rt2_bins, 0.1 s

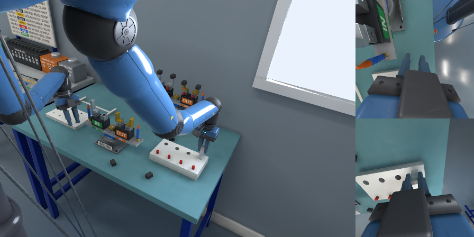R 596 -278 83, 0 0 -100, 1 -100 0, 19. L 400 304 103, -10 -32 -94, -96 29 0, 25. Base. Camera -227 -509 779, 76 35 -55, 47 -88 10

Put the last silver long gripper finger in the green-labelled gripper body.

0 128 128 133 128 128 128 255 128 128 128 128 128 128 186 128 128 128
